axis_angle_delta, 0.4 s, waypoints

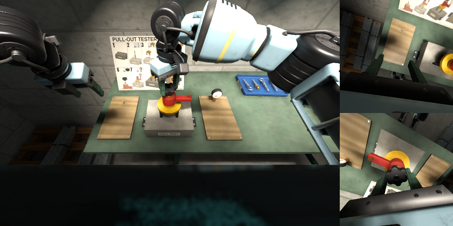R 473 3 235, 1 0 -100, -61 79 0, 49. L 429 276 253, 33 3 -94, 8 -100 0, 68. Base. Head 0 53. Camera 128 0 541, 60 0 -80, 0 -100 0

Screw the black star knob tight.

right position: 0.0 -0.1 0.0; rotation: 0.01 0.00 -1.00 50.5; gripper: 4.0
left position: 0.0 0.0 0.0
